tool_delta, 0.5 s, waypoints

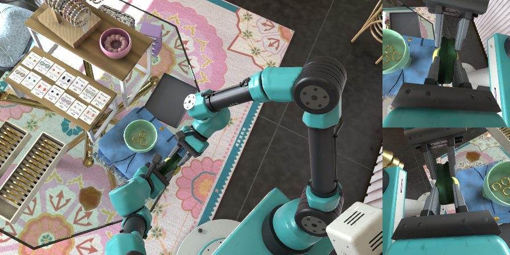R 71 1237 373, -56 57 -59, -72 1 69, 29. L 32 1240 332, 58 57 58, 70 0 -71, 28. Camera 1482, 9 93 36, 100 -9 0

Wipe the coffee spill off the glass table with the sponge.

R500500500499500499550 L500500500500500500496
